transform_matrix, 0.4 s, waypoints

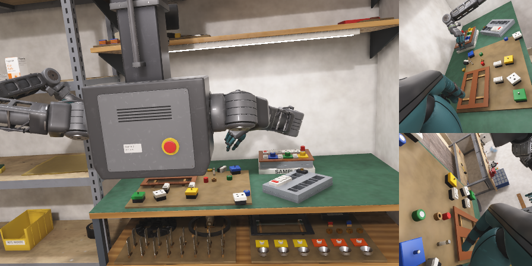R 599 -195 129, 23 46 -86, -78 62 12, 13, tips 15 27 125, 15 67 126, 6 43 74, -10 40 66. L 321 383 329, 1 1 -100, -51 86 0, 96, tips 15 12 123, 21 -106 124, 4 -106 125, -13 -107 122. Base. Camera -924 -256 538, 97 13 -21, 12 -99 -8
right matrix: -0.585 -0.776 0.234 0.599 -0.637 0.619 0.460 -0.195 -0.502 0.120 -0.857 0.129; gripper: 0.013; thumb: 0.015 0.027 0.125; index: 0.015 0.067 0.126; middle: 0.006 0.043 0.074; ring: -0.010 0.040 0.066
left matrix: -0.862 -0.507 0.011 0.321 -0.507 0.862 0.011 0.383 -0.015 0.004 -1.000 0.329; gripper: 0.096; thumb: 0.015 0.012 0.123; index: 0.021 -0.106 0.124; middle: 0.004 -0.106 0.125; ring: -0.013 -0.107 0.122
base: 0.000 0.000 0.000

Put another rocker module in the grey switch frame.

right matrix: -0.388 -0.887 0.250 0.612 -0.736 0.462 0.495 -0.157 -0.555 0.007 -0.832 0.149; index: 0.015 0.067 0.125; ring: -0.010 0.040 0.065
left matrix: -0.862 -0.507 0.011 0.321 -0.507 0.862 0.010 0.383 -0.015 0.003 -1.000 0.329
